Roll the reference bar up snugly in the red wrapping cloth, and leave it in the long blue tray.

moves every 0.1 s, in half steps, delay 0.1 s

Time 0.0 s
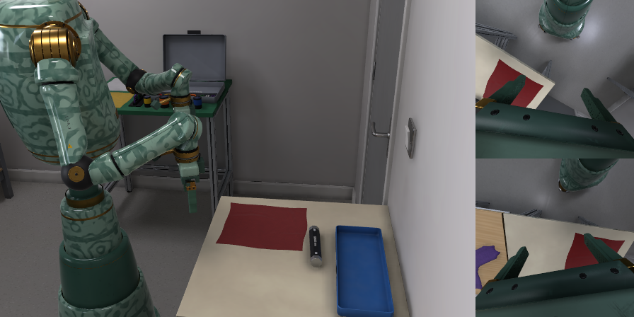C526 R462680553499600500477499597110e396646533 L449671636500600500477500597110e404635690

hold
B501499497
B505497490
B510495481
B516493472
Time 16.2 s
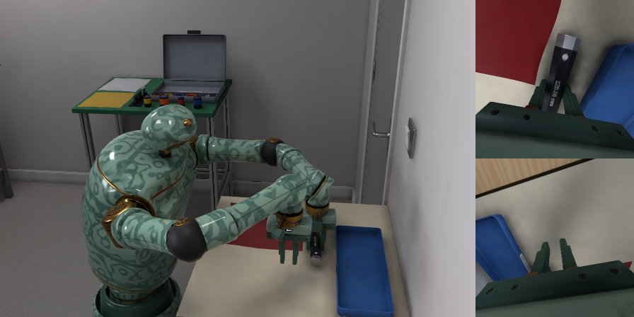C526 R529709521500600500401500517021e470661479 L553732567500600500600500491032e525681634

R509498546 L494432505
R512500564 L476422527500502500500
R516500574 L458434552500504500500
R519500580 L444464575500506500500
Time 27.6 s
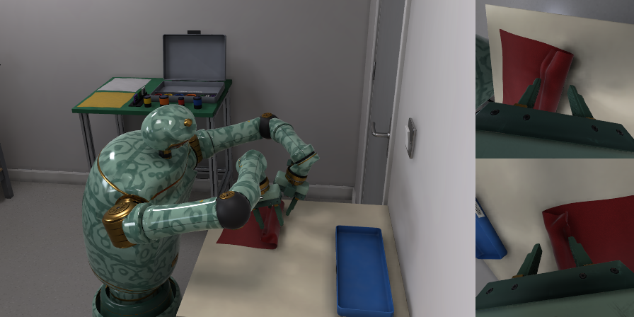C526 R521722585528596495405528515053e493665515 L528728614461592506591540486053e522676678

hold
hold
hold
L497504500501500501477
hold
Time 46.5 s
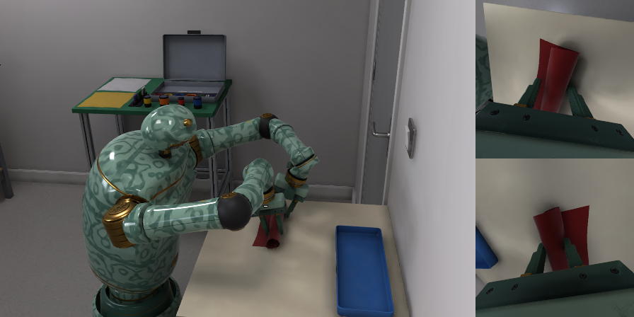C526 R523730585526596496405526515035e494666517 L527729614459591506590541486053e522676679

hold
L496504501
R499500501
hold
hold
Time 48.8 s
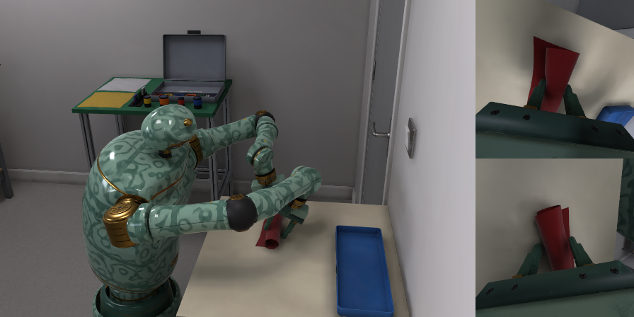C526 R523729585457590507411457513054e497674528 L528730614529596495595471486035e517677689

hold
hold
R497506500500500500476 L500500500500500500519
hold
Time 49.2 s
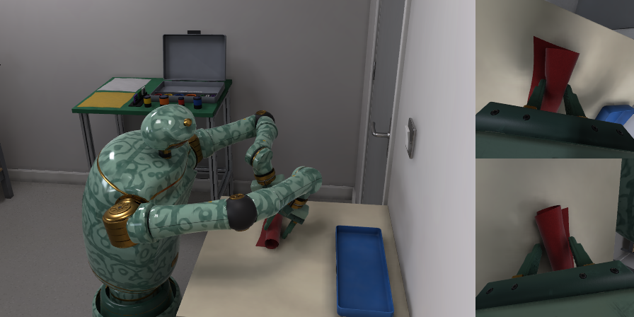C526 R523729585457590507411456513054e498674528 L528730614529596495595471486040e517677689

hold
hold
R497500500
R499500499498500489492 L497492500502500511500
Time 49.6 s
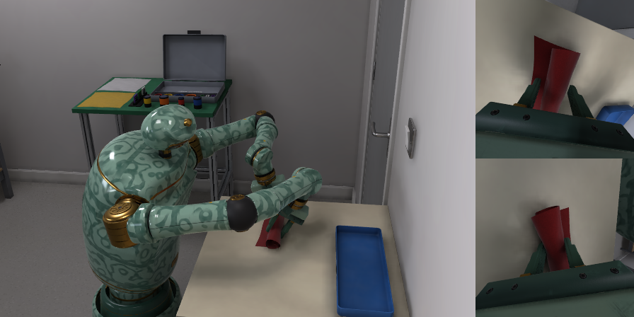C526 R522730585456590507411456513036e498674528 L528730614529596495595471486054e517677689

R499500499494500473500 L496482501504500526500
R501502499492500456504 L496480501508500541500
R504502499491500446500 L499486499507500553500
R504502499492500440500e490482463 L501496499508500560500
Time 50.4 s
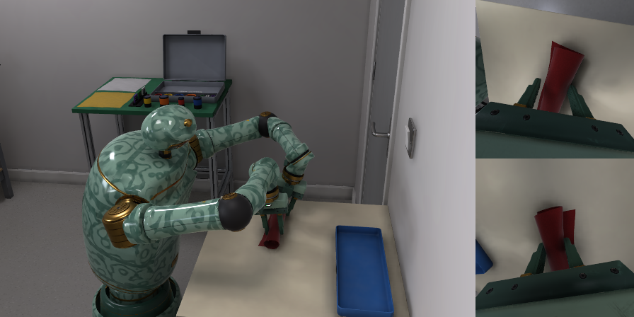C526 R523730585519598497403519515035e494667517 L527728614466594505593535486054e521675680

R500502500498498486500
hold
L497504500
hold
hold
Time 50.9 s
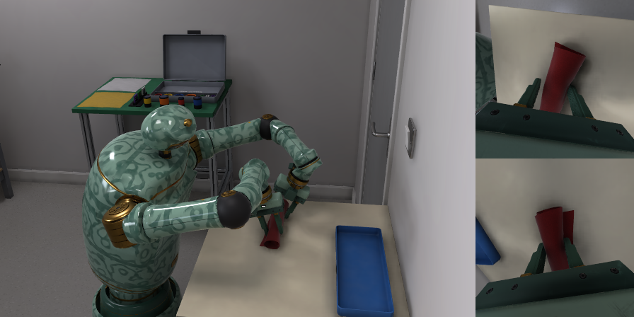C526 R523730585528596496405528514035e494665517 L527729614457590506589543486053e522676677

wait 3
R501500501500500497518 L497504500501500501476
hold
R500500500
L499502501
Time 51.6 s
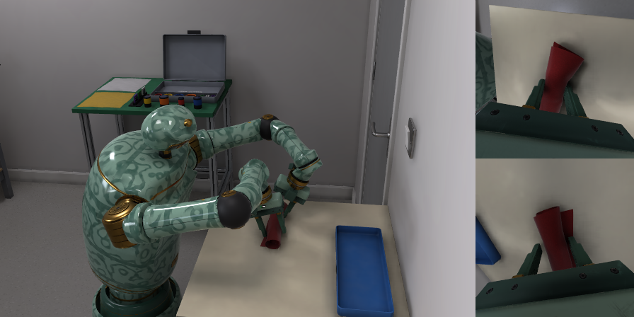C526 R523730585529596496405529514053e494665517 L527729614456590507589544486037e522676677

R500494500502500509500 L499502501498500491500
R497484500503500524500 L500502500497500476500
R496480501505500538500 L501502501495500459490
R497486500507500550500 L501504501491500446500
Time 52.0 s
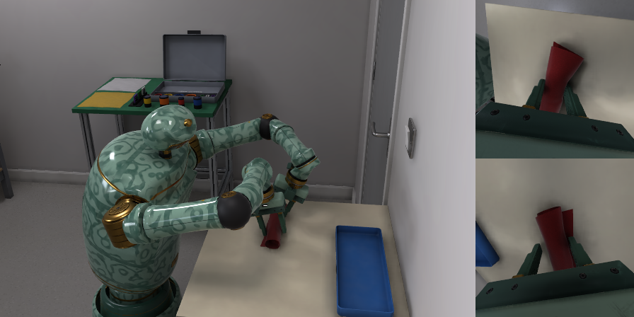C526 R523729585521598497403522514053e494665517 L527729614463593506591538486037e522676679

R503494500509500557500 L503504500490500439500
R503502500508500560500 L506504500490500439500
R500510500509500557500 L506504500490500441500
R496516501508500547500 L504504499491500449500
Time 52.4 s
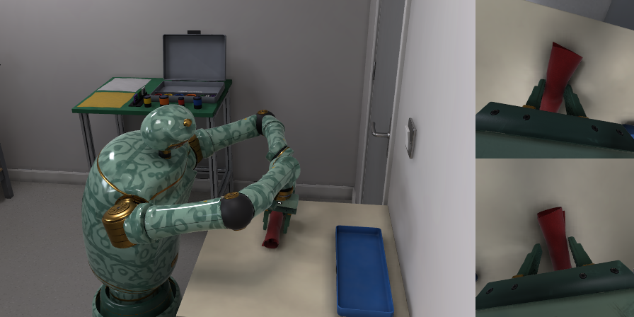C526 R523727585481598502403481514053e496669522 L527729614502600500599498485036e518675686

R494518503505500533500 L501502499493500463500
R496510501503500516500
L500502500497500494500
hold
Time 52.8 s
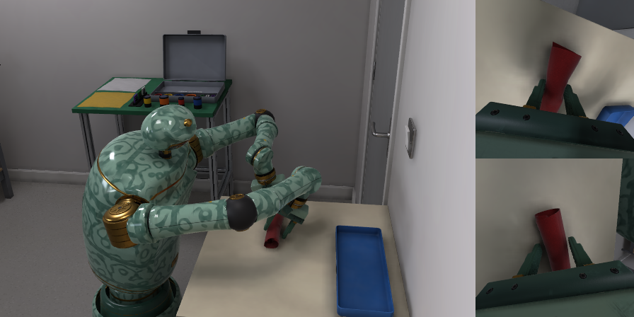C526 R523729585457590507411456513053e498674528 L528729614528596496595472485036e517676689

hold
R497504500499500501476 L501502499499500499517
hold
hold
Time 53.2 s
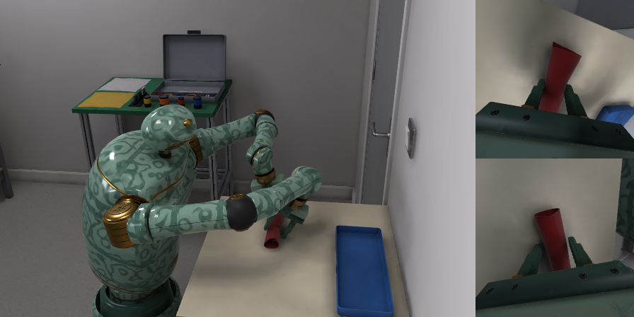C526 R523729585457590507411456513053e498674528 L528730614528596496595471485053e517676689

L497496500
R499502499499500490500
R500502500497500476491
R501502499493500460500
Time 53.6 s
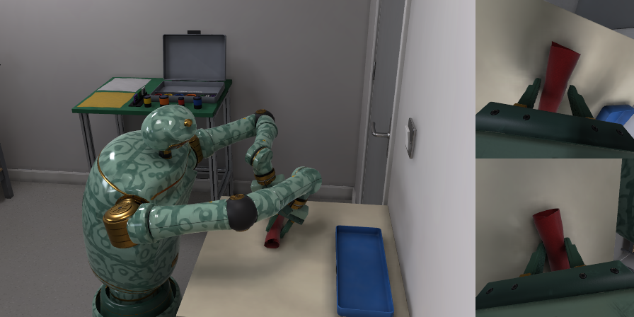C526 R522730585458591507410458513037e497674527 L528730614529596495594471485053e517676689

R501502499490500447500
R504504499492500440500
R504504499492500437500
R504502499491500443500
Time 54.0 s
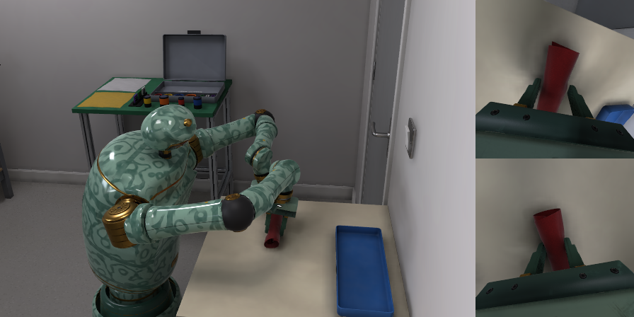C526 R523730585491600501401491515035e495669520 L528730614529596495594471485053e517676689

R503504500493500450500 L500500500
R503502500496500463500
R503502500498500480504
hold
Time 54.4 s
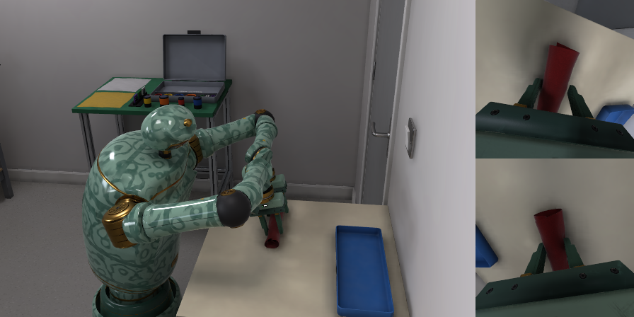C526 R523730585526596496405526514035e494664517 L528730614529596495594471485053e517676689

R500502500
hold
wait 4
L501500501
hold
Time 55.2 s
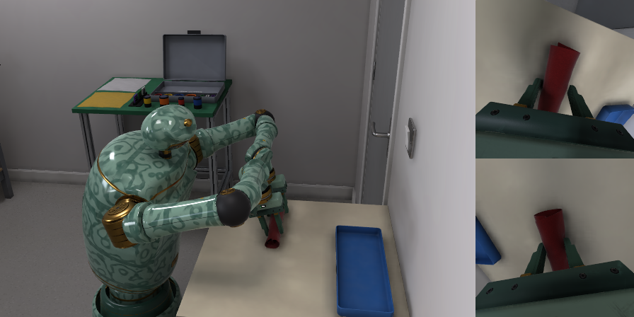C526 R523730585529596496405529514035e494664517 L528730614529596495594471485053e517676689

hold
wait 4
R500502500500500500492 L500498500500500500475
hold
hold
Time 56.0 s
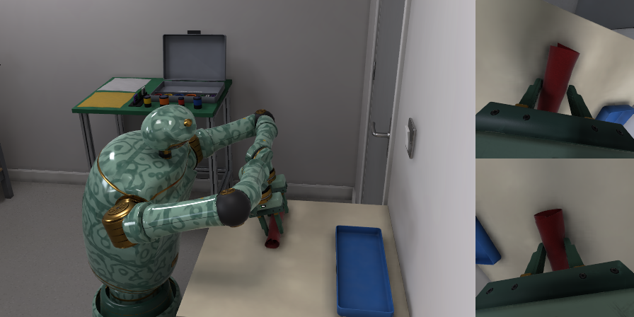C526 R523730585528596496405529514035e494664517 L528730614529596495594471485037e517676689

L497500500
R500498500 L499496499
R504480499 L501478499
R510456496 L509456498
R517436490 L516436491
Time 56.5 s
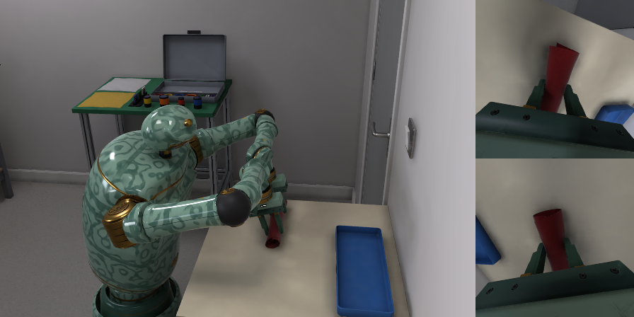C526 R524729585528596496405528514035e493663517 L528728614529596495594470485036e517675689

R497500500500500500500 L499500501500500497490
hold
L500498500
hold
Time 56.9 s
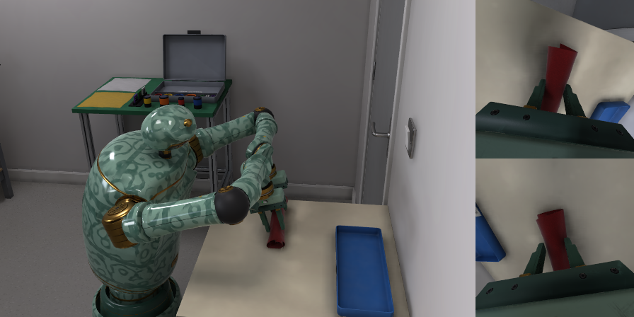C526 R524726584528596496405528514037e493662517 L529726614530595495594470485035e516674689

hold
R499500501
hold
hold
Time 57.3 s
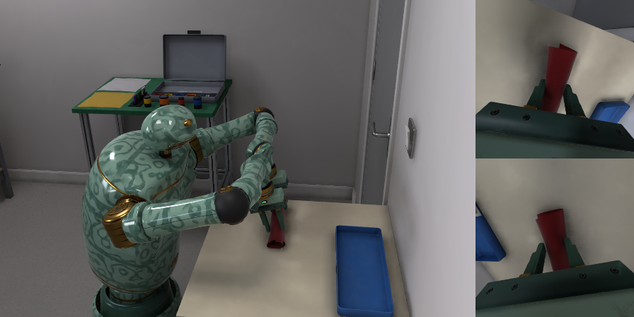C526 R524726585528596496405528514037e493662517 L529726614530595495594470485035e516674689

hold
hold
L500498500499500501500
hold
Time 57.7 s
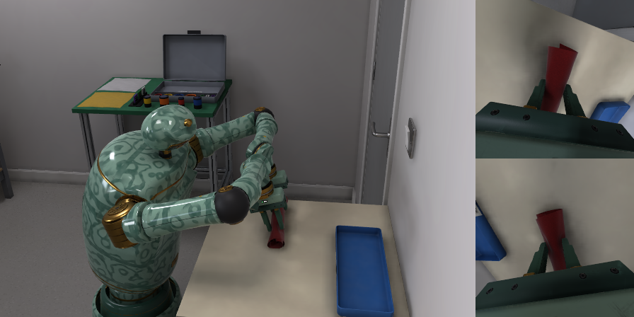C526 R524726585528596496405528514029e493661517 L529726614530595495594470485035e516674689

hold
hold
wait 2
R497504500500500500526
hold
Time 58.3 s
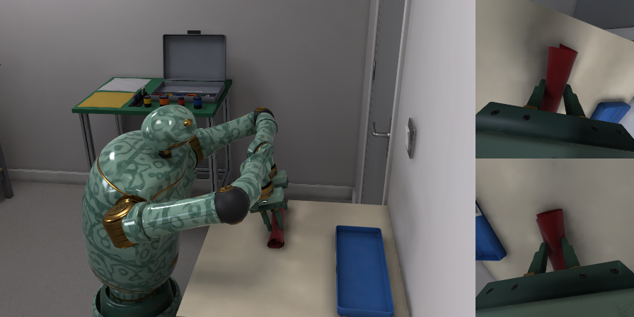C526 R524725585528596496405529514028e493661517 L529726614529596495594471485035e516674689

R500502500
L497498500
R499502501 L497502500
R499512501 L497510500
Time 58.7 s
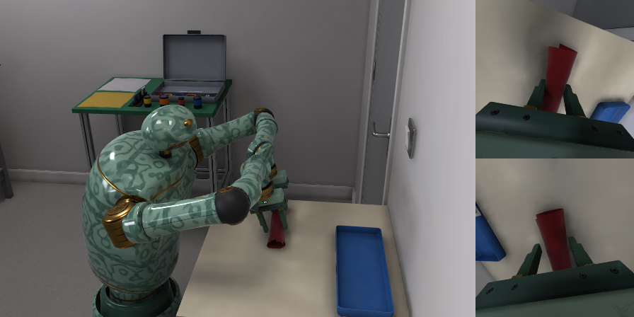C526 R524726585528596496405529514054e493662517 L529726614529596495594471485035e516674689

R499518501 L499518499501498501500
R499518501 L500518500
R500514500 L499512501
L499506501
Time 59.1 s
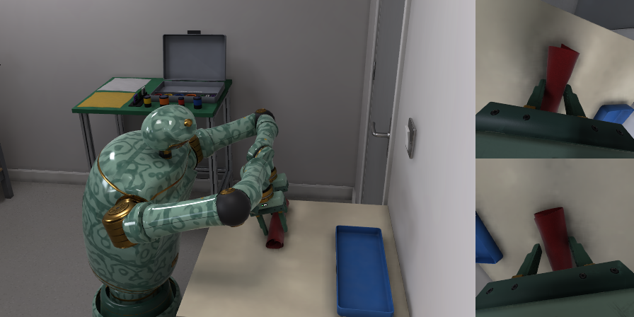C526 R524729585528596496405529514054e494664517 L529729614528596496595471486035e517676689

hold
hold
hold
R497498500499500499472
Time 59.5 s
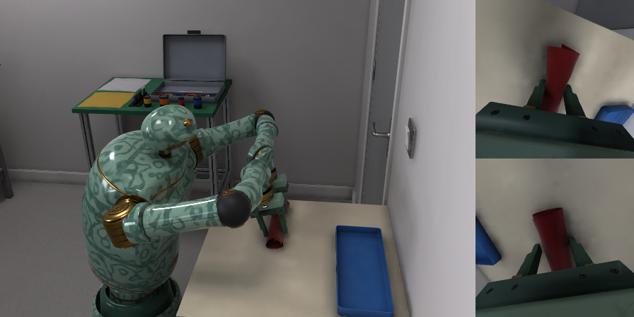C526 R524730585528596496405529514054e494664517 L529729614529596495595471486035e517676689

hold
R500500500
R500500500
R500492500 L500496500
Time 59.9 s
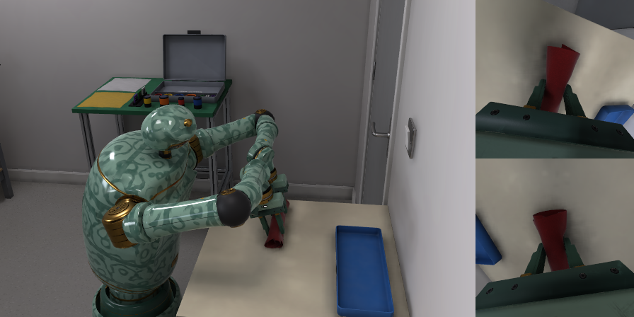C526 R524730585529596495405529514035e494664518 L529729614528596495595471486035e517676689

R504480499 L503484500
R507466499 L507468499
R509454498 L509456498
R510452499 L509454498
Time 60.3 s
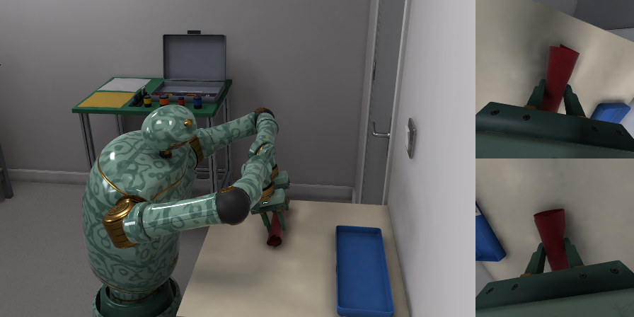C526 R525726585529596495405529514035e493662517 L530725614528596495595471486035e517674689

R510456499 L508458500500500500500
R506468500 L506470500
R503482500
R500494500 L500496500
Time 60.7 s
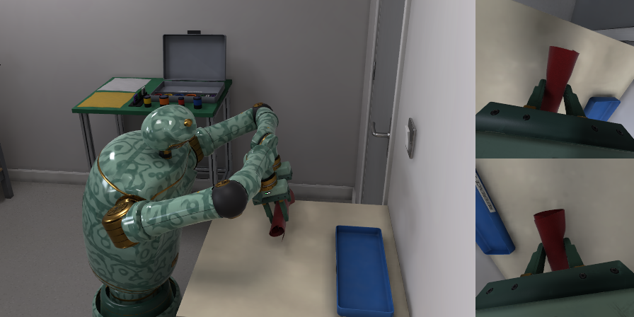C526 R527718584529596495405529514035e491658518 L532717613528596495595472486035e516669689

hold
hold
hold
hold
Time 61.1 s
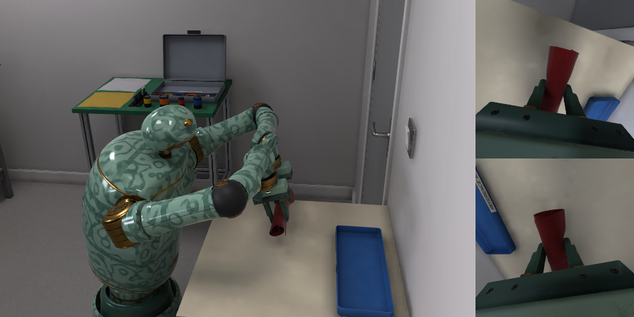C526 R527718584529596495405529514035e491657518 L532717613528596495595472486035e516669689

L496500501
hold
R499498499501502499500
L499498501
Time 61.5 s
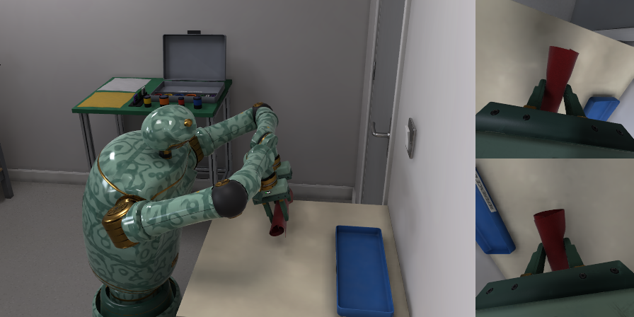C526 R527718585529596495405529514035e491657518 L532717613528596495595471486035e515669689

hold
hold
hold
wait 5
R512494484 L511496485
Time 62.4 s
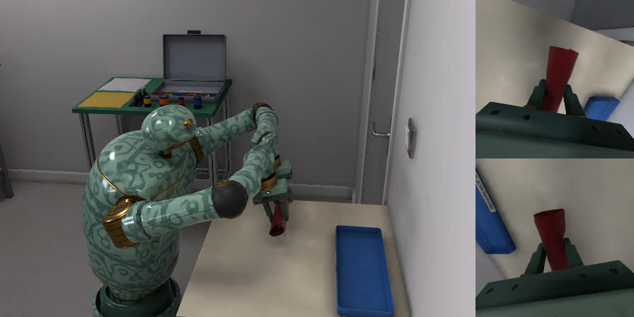C526 R527718584529596496405529514035e491658517 L532717613528596495595471486035e515669689

R527488465 L527492467501500499500
R544486447500502497500 L542488448500500497500
R551486437500502494500 L550486439500500494500
R556488430 L556490433500500494500
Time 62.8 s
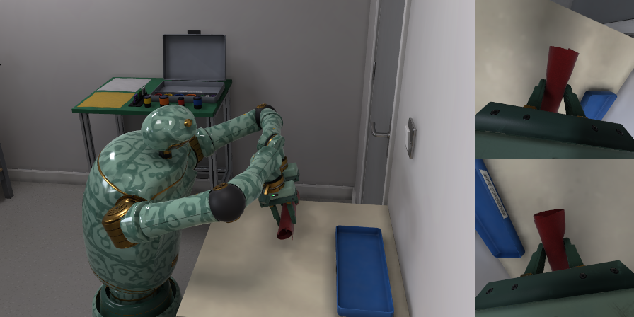C526 R534716576530595496406530514035e490658513 L538715605529596495595471486035e518668682

R560490426499502496500 L559494428499500496500
R562494425499502496500 L562498428499500496500
R562496425499502493500 L562498428500500494500
R560498424 L560500426499502493500
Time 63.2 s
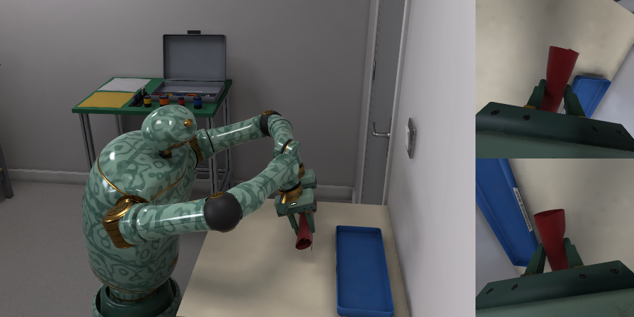C526 R547715561532595495406532514035e488659505 L551714590531595495594468486035e523669667

R560498424500502494500 L560500426
R560498426499502493500 L560500429500500494500
R559496428 L559498431500500494500
R553496433499502496500 L554500437500500494500
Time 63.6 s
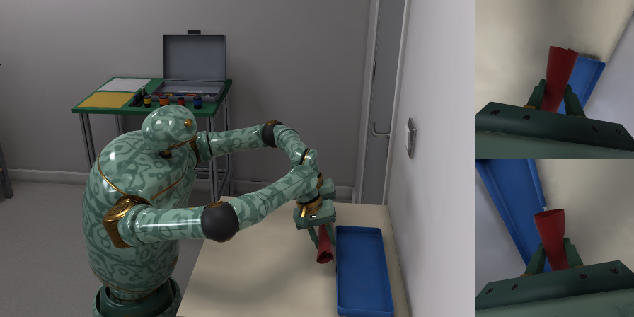C526 R560715546535594495407535514035e487662500 L564714574534594495593466486035e526671649

R545496443499502496500 L545500448500500494500
R526498466499502496500 L527500470
R508496488 L509498492500500497500
hold
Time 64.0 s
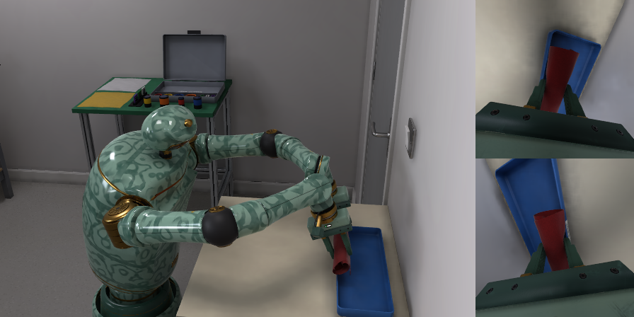C526 R568715536537593495408537514035e487665499 L572715565536593494592464486035e524674635

hold
hold
hold
hold
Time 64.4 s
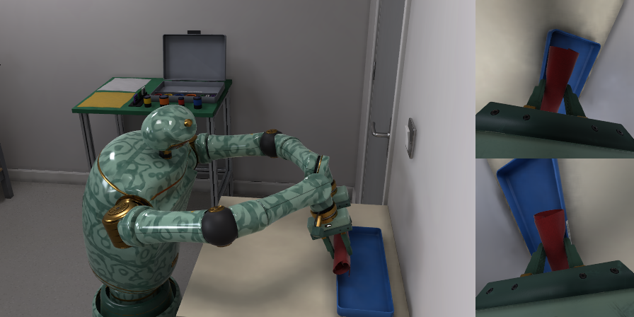C526 R568715536537593495408537513035e487665499 L572714565536593494592463486035e524674635

R514514498 L515516502
R531530496 L533534500
R544544492 L545546497
R547544492 L547546498
